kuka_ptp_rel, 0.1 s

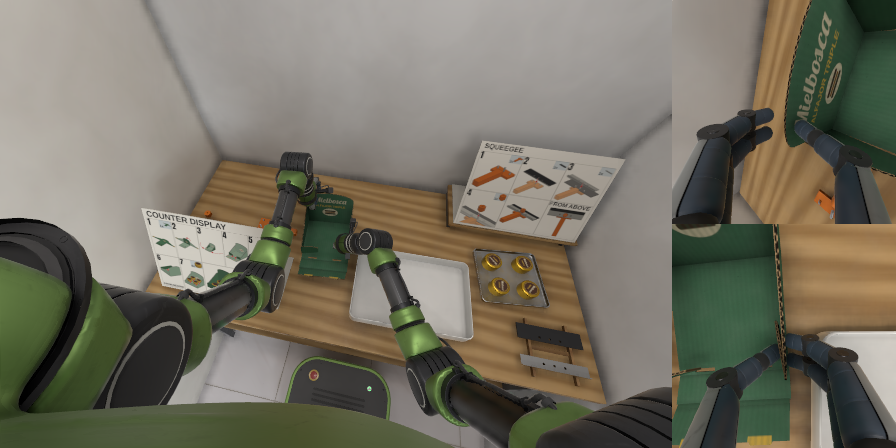R joints -28 9 80 35 -59 94, 540 62 55, 36 4 -93, 10 -99 0, 1, tips 0 -10 144, 12 8 145, -12 8 144. L joints 1 23 78 7 -103 6, 686 213 147, 61 -4 -79, -79 -15 -60, 23, tips 0 21 146, 12 -20 147, -12 -20 147. Torso joints 751. Base. Head 12 58. Camera 102 15 922, 52 11 -85, 21 -98 0

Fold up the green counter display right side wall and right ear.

R: GRIP(0.0)
L: PTP_REL {A1 0.02, A2 -0.27, A3 -0.44, A4 -0.01, A5 0.70, A6 -0.11}
L: GRIP(14.5)
L: SET_thumb({thumb_x 0.0, thumb_y -1.8, thumb_z 0.0})
L: SET_index({index_x 0.0, index_y 1.7, index_z 0.0})
L: SET_middle({middle_x 0.0, middle_y 1.8, middle_z 0.0})
